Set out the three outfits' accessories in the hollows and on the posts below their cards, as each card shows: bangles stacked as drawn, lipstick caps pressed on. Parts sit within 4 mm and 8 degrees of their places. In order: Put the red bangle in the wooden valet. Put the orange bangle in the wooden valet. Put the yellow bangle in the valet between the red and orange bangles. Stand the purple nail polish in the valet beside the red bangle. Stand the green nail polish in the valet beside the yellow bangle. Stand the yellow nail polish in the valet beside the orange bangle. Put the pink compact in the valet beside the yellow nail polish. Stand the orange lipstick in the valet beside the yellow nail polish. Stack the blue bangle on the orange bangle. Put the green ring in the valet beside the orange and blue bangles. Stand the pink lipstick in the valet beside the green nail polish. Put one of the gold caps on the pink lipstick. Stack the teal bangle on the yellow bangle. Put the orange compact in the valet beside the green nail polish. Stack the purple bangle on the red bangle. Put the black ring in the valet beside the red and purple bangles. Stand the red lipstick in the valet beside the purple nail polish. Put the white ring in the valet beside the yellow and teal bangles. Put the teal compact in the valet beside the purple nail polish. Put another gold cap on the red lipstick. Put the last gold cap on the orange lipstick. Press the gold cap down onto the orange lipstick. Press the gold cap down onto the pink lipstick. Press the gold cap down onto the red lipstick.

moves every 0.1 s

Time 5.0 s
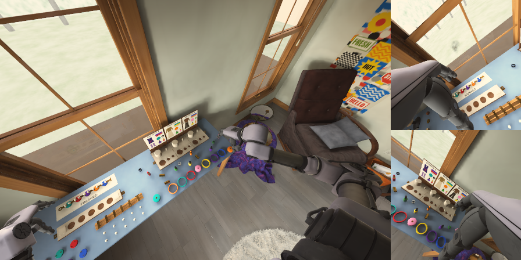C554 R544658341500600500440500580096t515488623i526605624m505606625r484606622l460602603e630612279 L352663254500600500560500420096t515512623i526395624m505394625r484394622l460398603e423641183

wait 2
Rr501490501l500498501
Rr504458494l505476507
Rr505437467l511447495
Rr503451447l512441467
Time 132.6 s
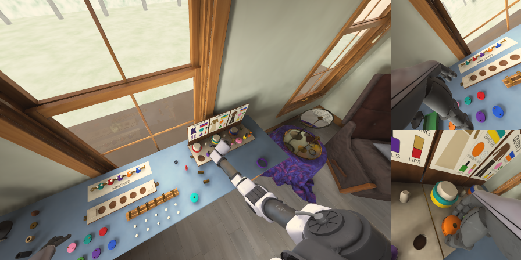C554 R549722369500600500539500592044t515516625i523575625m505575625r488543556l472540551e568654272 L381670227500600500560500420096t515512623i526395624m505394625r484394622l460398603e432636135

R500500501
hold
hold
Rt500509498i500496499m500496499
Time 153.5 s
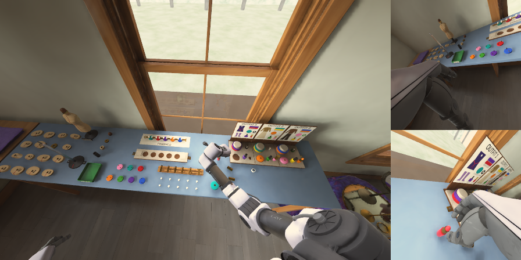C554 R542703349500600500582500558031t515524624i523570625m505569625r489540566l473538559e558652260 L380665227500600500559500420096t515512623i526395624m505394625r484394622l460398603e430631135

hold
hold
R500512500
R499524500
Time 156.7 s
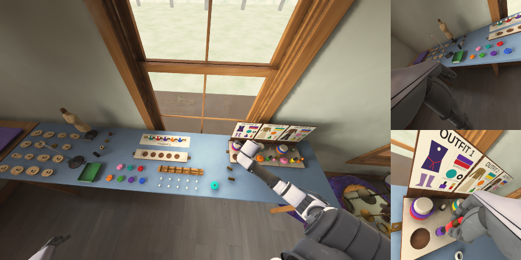C554 R588694350500600500573500569013t514533624i522561626m505560625r488542556l472540551e609638261 L380665227500600500559500420096t515512623i526395624m505394625r484394622l460398603e430631135

R534509501500498500500
R527522500500498499500
R520532500500498499500
R511536500500498500500
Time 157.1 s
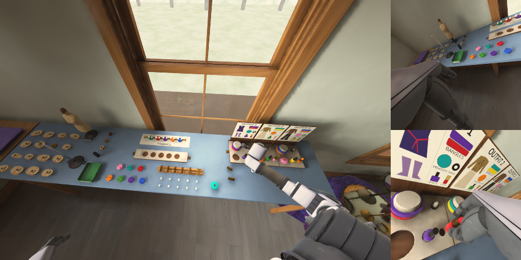C554 R599703350500600500571500571013t514533624i522561626m505560625r488542556l472540551e616633260 L380665227500600500559500420096t515512623i526395624m505394625r484394622l460398603e430631135

R505534500
R502521499
R501508499
hold
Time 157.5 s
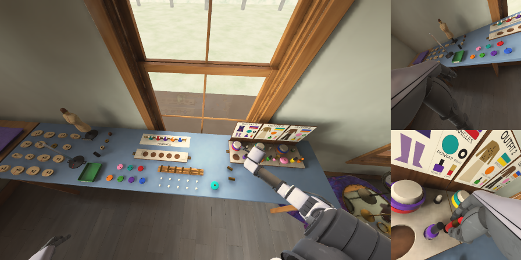C554 R600711350500600500570500571013t514533624i522561626m505560625r488542556l472540551e612637259 L380665227500600500559500420096t515512623i526395624m505394625r484394622l460398603e430632135

hold
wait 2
R499502500502500500500
R499504499503500499500
R499507498
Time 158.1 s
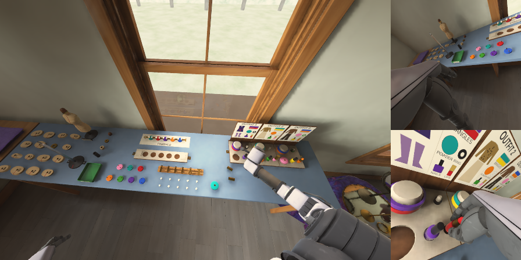C554 R600711350501600502570498571013t514533624i522561626m505560625r488542556l472540551e611638258 L380665227500600500559500420096t515512623i526395624m505394625r484394622l460398603e430631135

R499508500
R500507501
R501505500
R500503500
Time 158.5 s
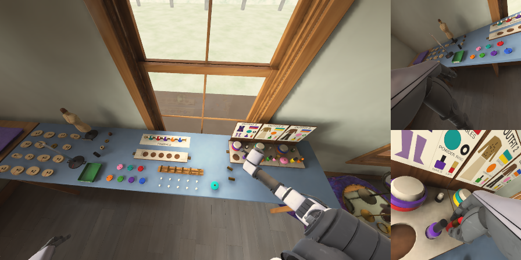C554 R600714350501600502570498571013t514533624i522561626m505560625r488542556l472540551e609640257 L380665227500600500559500420096t515512623i526395624m505394625r484394622l460398603e430631135

hold
hold
hold
R500501499t502509498i500494498m500496499r500501500
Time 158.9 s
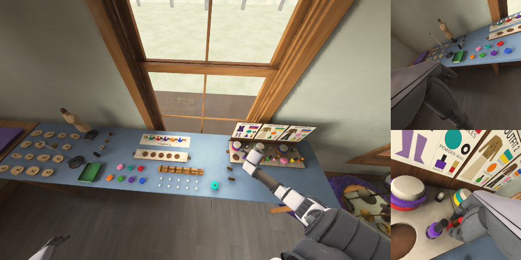C554 R599715350501600502570497571013t514533624i522561626m505560625r488542556l472540551e608640257 L380665227500600500559500420096t515512623i526395624m505394625r484394622l460398603e430631135

Rt501503499i500498499m500499499r500501500
Rt500499500i500501500m500501500r500499500
Rr500499500
Ri500501500m500501500
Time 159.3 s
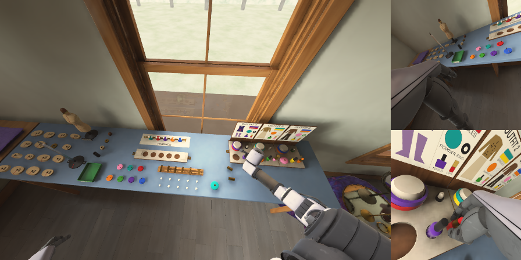C554 R599715350501600502570497571016t515531625i522562626m505561625r488542556l472540551e608640257 L380665227500600500559500420096t515512623i526395624m505394625r484394622l460398603e430631135

R500499500t500499500i500501500m500501500
R500498500t500497500i500503500m500503500
R501495500t500498500i500502500m500502500
R501486501t500496500i500505500m500504500r500499503l500499502
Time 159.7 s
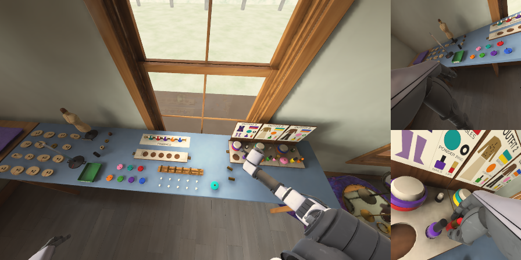C554 R599713349501600502570498571021t514529625i522565626m505564625r488542556l472540551e609639257 L380665227500600500559500420096t515512623i526395624m505394625r484394622l460398603e430631135

R500476500t500494500i501506500m500506500r500499505l500498505
R500467499500501500500t500493500i501507500m500508500r500498506l501498505
R500466496500502500500t501496500r500499506l500499505
R501476490499503500500l500500504
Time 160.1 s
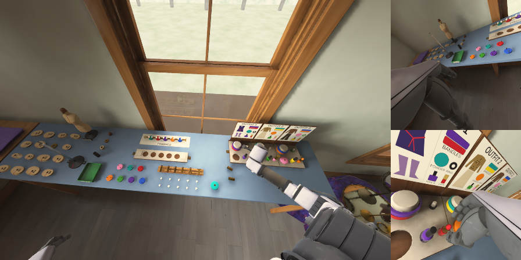C554 R600701349501600503572497570035t515522625i523572626m505572625r489540564l473538557e617633258 L380665227500600500559500420096t515512623i526395624m505394625r484394622l460398603e430631135

R501489481499504501500r500500503
R501505469499506501500
R502517461498508501500
R502524461498509500500
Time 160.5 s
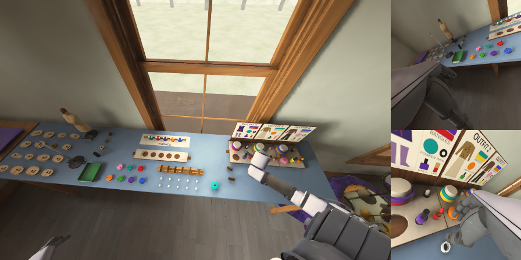C554 R600703335500600501578499563035t515522625i523572626m505572625r489540566l473538559e621631252 L380665227500600500559500420096t515512623i526395624m505394625r484394622l460398603e430631135

R501524468499508500500
R501525480
R501524491499502500500
R500516498
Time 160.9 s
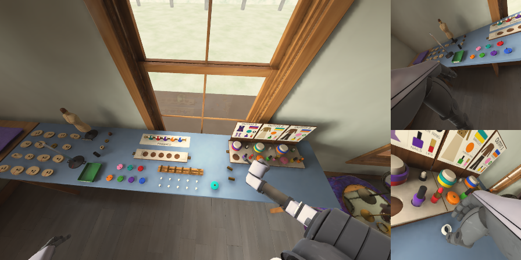C554 R601713328500600500581500558035t515522625i523572626m505572625r489540566l473538559e616636244 L380665227500600500559500420096t515512623i526395624m505394625r484394622l460398603e430631135

hold
hold
hold
R501511500
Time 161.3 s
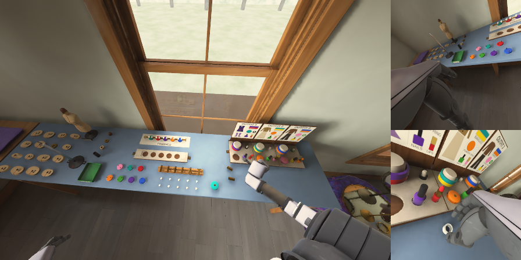C554 R601714328500600500582500558035t515522625i523572626m505572625r489540566l473538559e615637244 L380665227500600500559500420096t515512623i526395624m505394625r484394622l460398603e430631135

R501520500t500503500i500496499m500498500
R500519499t500506500i499492499m500495500
R500511500i499494500m500495500
R501504501t500505500i500495500m500495500
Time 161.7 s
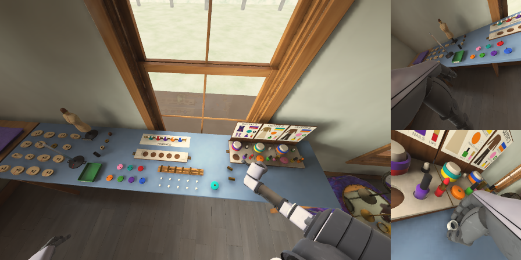C554 R601721328500600500582500558025t515527625i522566625m505568625r489540566l473538559e610640244 L380665227500600500559500420096t515512623i526395624m505394625r484394622l460398603e430631135

Rt500505500i500495500m500495500
Rt500505500i499494500m500495500
Rt500500499i500499500m500495500
Rt500502499i500498499m500499499
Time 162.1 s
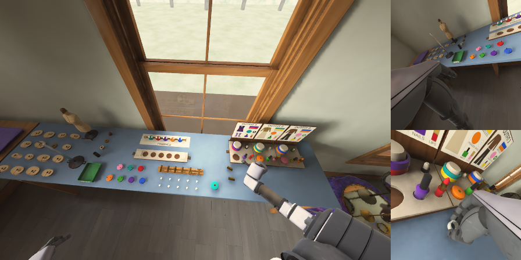C554 R601721328500600500582500558019t515529625i522563626m505563626r489540566l473538559e610640244 L380665227500600500559500420096t515512623i526395624m505394625r484394622l460398603e430631135

Rt500508498i500496499m500498499r500500499
Rt501513497i500494498m500497498r500500497l500500497
Rt501510498i500495499
R500498500r500500497
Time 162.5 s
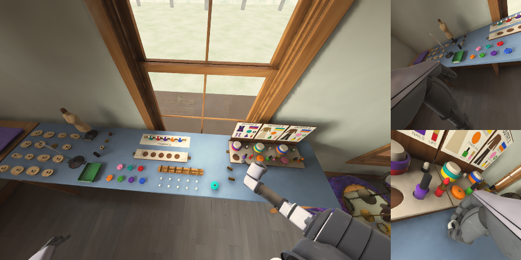C554 R601721328500600500582500558017t515530624i522563626m505563625r489540563l473538556e610640244 L380665227500600500559500420096t515512623i526395624m505394625r484394622l460398603e430631135

R502488502r500500497l500500498
R505476505l500500498
R513469513501501500500r500500497l500500498
R520468520500502500500
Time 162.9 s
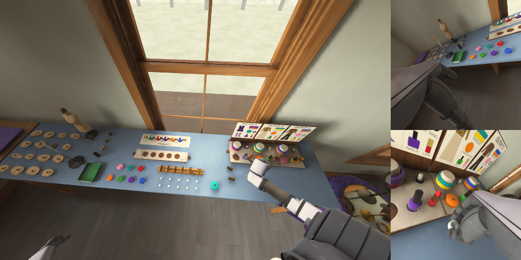C554 R604711331500600501582500557017t515530624i522563626m505563625r489540559l473538554e617635247 L380665227500600500559500420096t515512623i526395624m505394625r484394622l460398603e430631135

R529471529500502500500i500494498r500501497l500501498
R535474537500502500500
R540481541500503500500
R541486542500503500500t502510498r500501499l500501498
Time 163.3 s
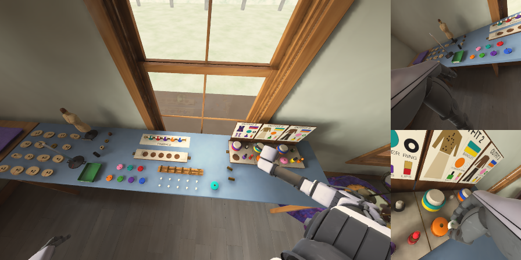C554 R619702346500600500584500554017t515530624i522562625m505563625r488541557l473539552e628622261 L380665227500600500559500420096t515512623i526395624m505394625r484394622l460398603e430631135

R541491542500503500500t502511497
R541494542500503500500t502512496i499494498m500495498r500501499l500501499
R537502538500503500500i499493498r500502499
R533510533501503499500t501512497
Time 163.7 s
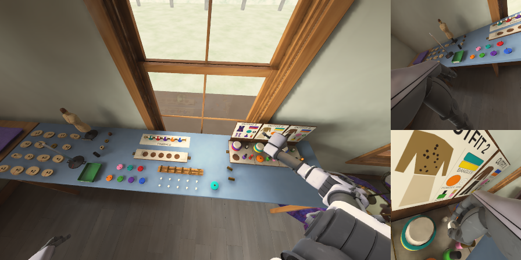C554 R635701363499600500586501550017t515531624i522563625m505563625r488543556l472540551e624620273 L380665227500600500559500420096t515512623i526395624m505394625r484394622l460398603e430631135

R522520522
R512525512
R504518504500500499500
hold
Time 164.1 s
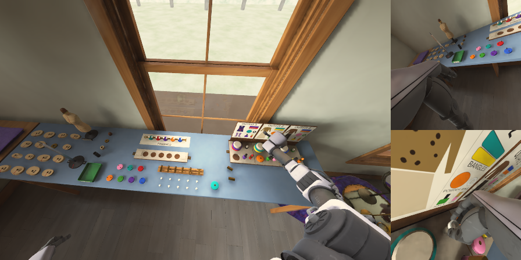C554 R641708368500600500587500549017t515531624i522562626m505563625r488543556l472540551e613628280 L380665227500600500559500420096t515512623i526395624m505394625r484394622l460398603e430632135

hold
hold
hold
R499501500
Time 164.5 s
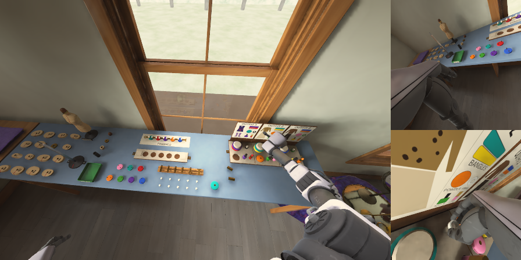C554 R640708368500600500587500549017t515531624i522562626m505563625r488543556l472540551e612628279 L380665227500600500559500420096t515512623i526395624m505394625r484394622l460398603e430631135

R499502500
R498503500
R499510500
R500521500
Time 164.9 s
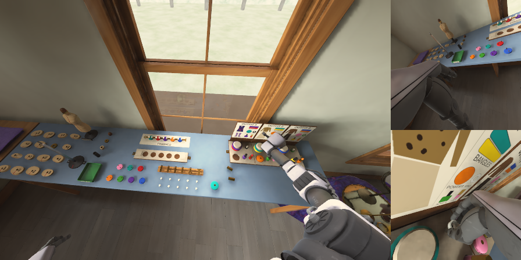C554 R640711368500600500587500549017t515531624i522562626m505563625r488543556l472540551e610629280 L380665227500600500559500420096t515512623i526395624m505394625r484394622l460398603e430631135

R499524499
R498517499
R500508500500500500500
hold
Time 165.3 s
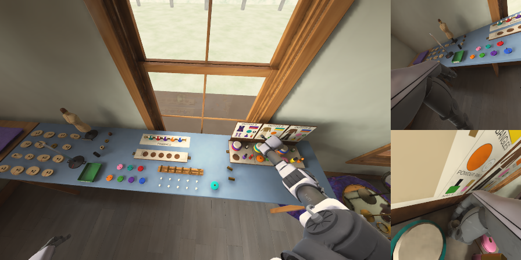C554 R640717368500600500587500549017t515531624i522562626m505563625r488543556l472540551e603632283 L380665227500600500559500420096t515512623i526395624m505394625r484394622l460398603e430632135

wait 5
R500501499
hold
hold
Rt501506498i500496499m500498499
R500502499t500499500i500499500m500499500
Ri500501500m500501500
hold
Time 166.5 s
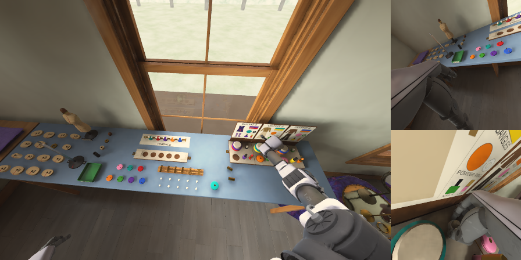C554 R640717368500600500587500549018t515529624i522563626m505563625r488543556l472540551e602632283 L380665227500600500559500420096t515512623i526395624m505394625r484394622l460398603e430631135

R499501499t500499500i500502500m500501500
R500497499t500501500i500501500
R499486499t500496500i500504500m500504500
R498473499500498500500t500492500i501507500m500508500r500498503l500499503
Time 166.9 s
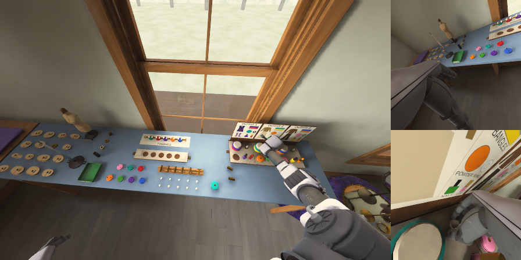C554 R640715368500600500587500549022t515529625i522566626m505565625r488543556l472540551e605632282 L380665227500600500559500420096t515512623i526395624m505394625r484394622l460398603e430631135

R492460496500493500500t500490500i501509500m500510500r500499505l500499504
R484456490500489500500t500490500i501510500m500510500r500499505l500499504
R471461483500486500500t500490500i501510500m500510500r500499506l500499504
R460471477499484501500t500490500i501510500m500511500l500499504
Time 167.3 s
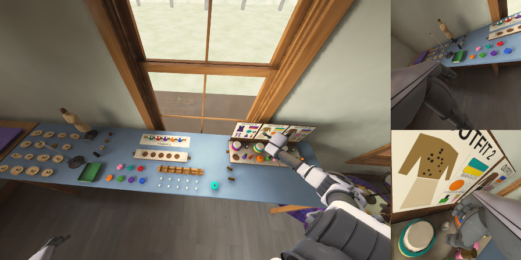C554 R633699364501600501580499561047t515516625i523578626m505578625r488541562l473539556e626618273 L380665227500600500559500420096t515512623i526395624m505394625r484394622l460398603e430631135

R453483473499482501500t500492500i501508500r500499504l500499503
R450492470499481501500t500495500m500504500r500499502
R450501470499481501500l500500501
R450506471499481501500
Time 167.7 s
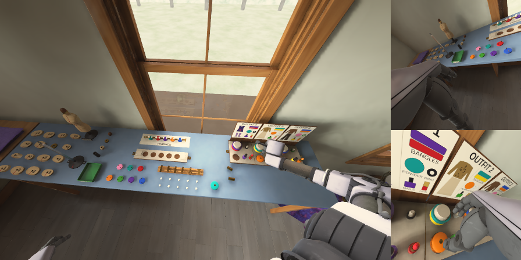C554 R614694352501600500561499579062t515508625i524585626m505586625r489540566l473538559e634609268 L380665227500600500559500420096t515512623i526395624m505394625r484394622l460398603e430631135

R451509471500481501500
R452510471500480501500
R452510472500480501500
R452510472500480501500
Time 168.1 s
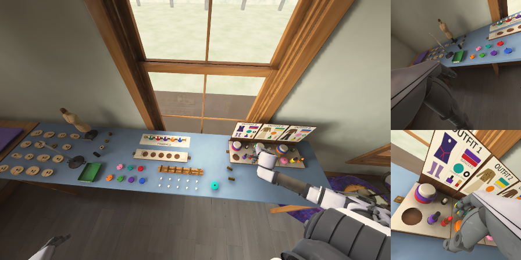C554 R594698340500600500537500593063t515508625i524586626m505586625r489540566l473538559e630621254 L380665227500600500559500420096t515512623i526395624m505394625r484394622l460398603e430632135

R452510472500480501500
R453510472499480500500
R452511471499480500500
R451510472500481501500
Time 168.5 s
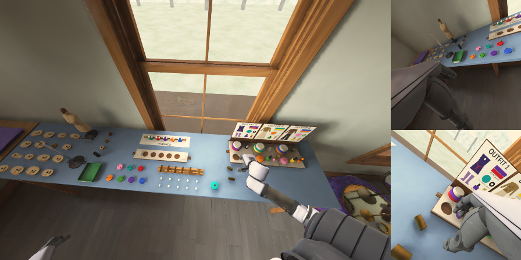C554 R574702328500600500509500600063t515508625i524586626m505586625r489540566l473538559e619634239 L380665227500600500559500420096t515512623i526395624m505394625r484394622l460398603e430632135

R451511470500481501500
R452511471500481500500
R452511471500481500500
R451512471499482501500
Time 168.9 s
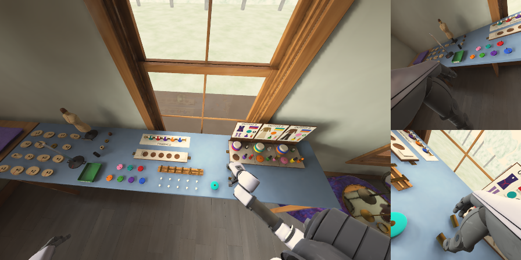C554 R554707316501600500482500598063t515508625i524586626m505586625r489540566l473538559e600644223 L380665227500600500559500420096t515512623i526395624m505394625r484394622l460398603e430632135

R452512472499483501500
R455513473500485500500
R462514476500488500500
R471514482500491500500
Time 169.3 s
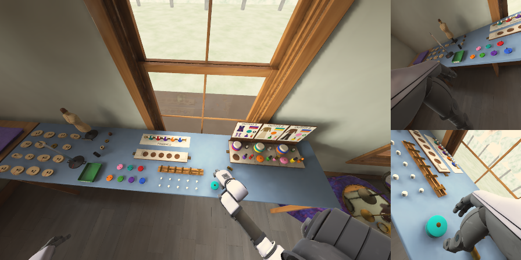C554 R535712305500600500462500592063t515508625i524586626m505586625r489540566l473538559e580647212 L380665227500600500559500420096t515512623i526395624m505394625r484394622l460398603e430632135

R484509490500494501500
R494504497
hold
hold
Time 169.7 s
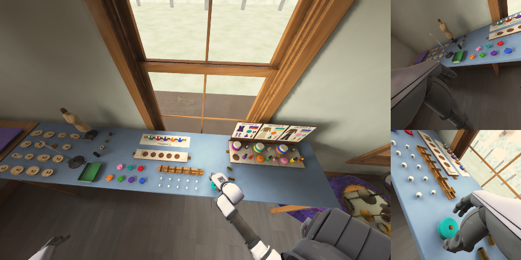C554 R531715302500600500457500590063t515508625i524586626m505586625r489540566l473538559e576648210 L380665227500600500559500420096t515512623i526395624m505394625r484394622l460398603e430632135

hold
hold
R501507500
R501513500499500499500t500501500i500499500m500498500
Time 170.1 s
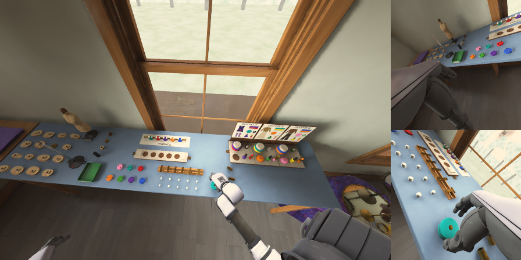C554 R531715302500600500457500590063t515508625i524586626m505586625r489540566l473538559e576648210 L380665227500600500559500420096t515512623i526395624m505394625r484394622l460398603e430631135

R501513500t500504500i500496500m500495500
R500509500m500495500
Rt500504500i500496500m500495500
Rt500504500i500496500m500495500
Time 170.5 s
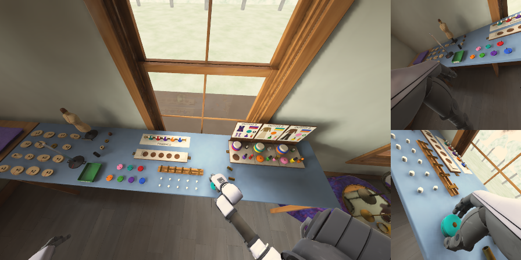C554 R531719302500600499457501590055t515511625i524582626m505581625r489540566l473538559e576648211 L380665227500600500559500420096t515512623i526395624m505394625r484394622l460398603e430631135

Rt500504500i500495500m500495500
Rt500504500i500495500m500495500
Rt500504500i499494500m500495500
Rt500499500i499494500m500501500
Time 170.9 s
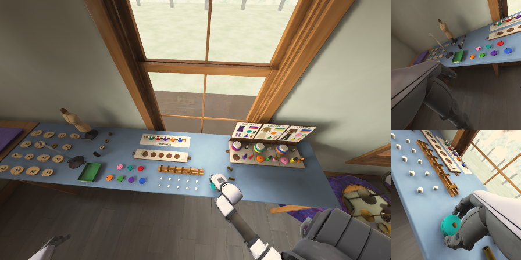C554 R531719302500600499457501590046t515515625i523576626m505575626r489540566l473538559e576648211 L380665227500600500559500420096t515512623i526395624m505394625r484394622l460398603e430631135

Rt500502500i500499500m500499500
Rt501508499i500498499m500497499r500500499l500500499
Rt501513498i500496499m500494498r500500497l500500497
Rt501513498i500495499
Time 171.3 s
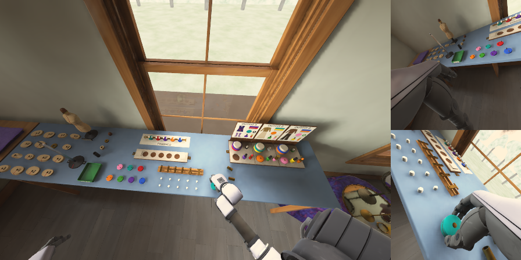C554 R531719302501600499457501590045t515515624i523575625m505575625r489540564l473538558e576648211 L380665227500600500559500420096t515512623i526395624m505394625r484394622l460398603e430631135

Rt501513498i499493499m500493498r500500497l500500498
Rm500493499r500500497l500500498
Rl500500498
R501499501r500500497l500500498
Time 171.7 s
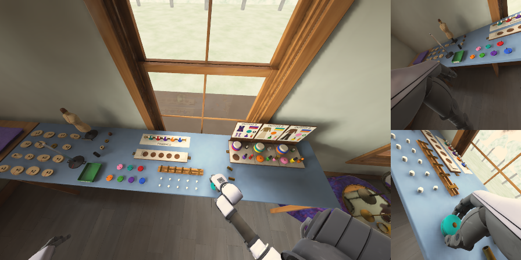C554 R531719302500600499457501590044t515516624i523575625m505575625r489540561l473538555e576648211 L380665227500600500559500420096t515512623i526395624m505394625r484394622l460398603e430631135

R506493506
R512486514500499500500t500512498r500501497l500501498
R522484526500498500500
R531486535500497500500
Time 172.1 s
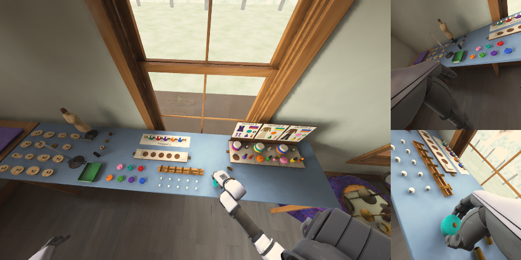C554 R536715307500600499456501590044t515516624i523575625m505575626r488541557l473539553e583648217 L380665227500600500559500420096t515512623i526395624m505394625r484394622l460398603e430631135

R536490540500496500500r500501499l500501498
R537493541500495500500
R537495542500495500500
R537496543501496500500
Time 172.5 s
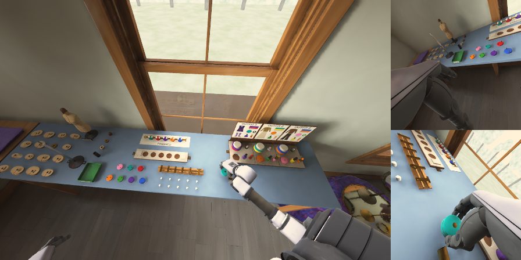C554 R551712324500600499450501586044t514516624i523575625m505575626r488542556l472540551e604644236 L380665227500600500559500420096t515512623i526395624m505394625r484394622l460398603e430631135

R537497542501496500500
R536498540500496500500
R536499540500496500500
R534500538500496500500
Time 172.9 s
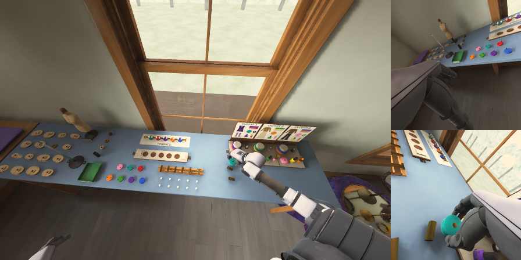C554 R566711342500600499445501583044t514516624i523575625m505575626r488542556l472540551e616635255 L380665227500600500559500420096t515512623i526395624m505394625r484394622l460398603e430631135

R527503530
R519506521500498500500
R510505510
hold
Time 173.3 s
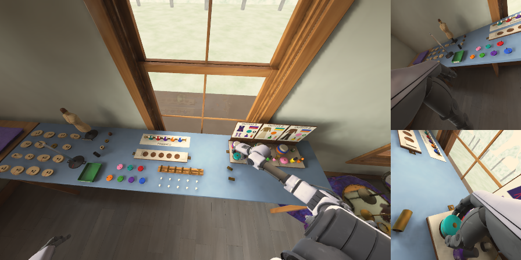C554 R575713351500600499442501581044t514516624i523575625m505575626r488542556l472540551e617632264 L380665227500600500559500420096t515512623i526395624m505394625r484394622l460398603e430631135

Rt502513499r500501499l500501500
hold
hold
hold
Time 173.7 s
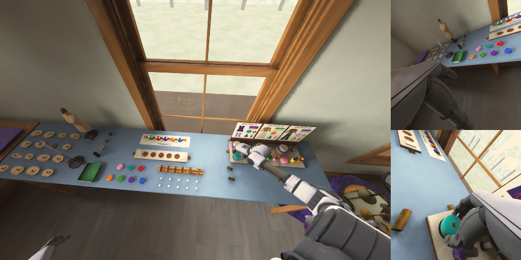C554 R575713351500600499442501581044t515516625i523575625m505575626r488543555l472540551e617632263 L380665227500600500559500420096t515512623i526395624m505394625r484394622l460398603e430631135

R499502500501500500500
R498505500
R498508500501500500500
R499509500
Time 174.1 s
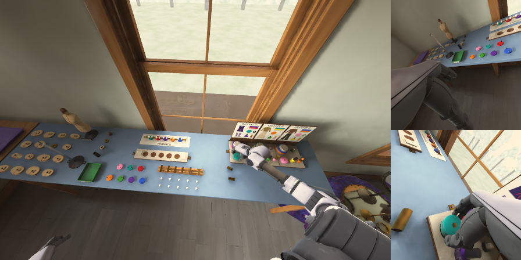C554 R574715351500600500442500581044t515516625i523575625m505575626r488543555l472540551e616633263 L380665227500600500559500420096t515512623i526395624m505394625r484394622l460398603e430631135

R500508500
R500506500
hold
R500502500
